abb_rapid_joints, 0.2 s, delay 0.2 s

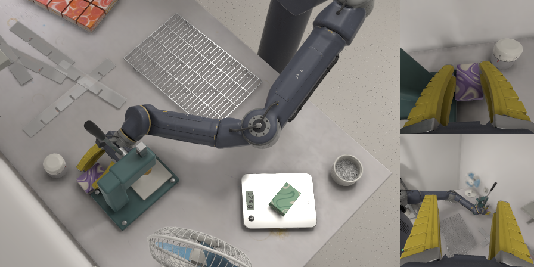R joints 93 41 -22 120 -99 91 -6, 406 -120 647, 31 91 -28, 95 -31 3, 110. L joints 68 24 -84 70 26 -65 -78, 891 207 42, 88 16 -45, 18 -98 0, 53. Camera 899 764 1488, -23 -32 -92, -85 52 3
T_ROB_R: MoveAbsJ [93.4,40.6,-22.0,119.8,-99.4,91.4,-6.0], vmax, fine, tool0;
T_ROB_R: g_MoveTo 110.1;
T_ROB_L: MoveAbsJ [67.8,24.3,-84.2,70.0,25.6,-65.3,-78.2], vmax, fine, tool0;
T_ROB_L: g_MoveTo 52.7;

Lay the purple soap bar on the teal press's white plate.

T_ROB_R: MoveAbsJ [93.4,40.6,-22.0,119.8,-99.4,91.4,-5.9], vmax, fine, tool0;
T_ROB_L: MoveAbsJ [67.9,25.2,-83.6,73.5,26.8,-68.7,-77.5], vmax, fine, tool0;
T_ROB_L: g_MoveTo 43.0;
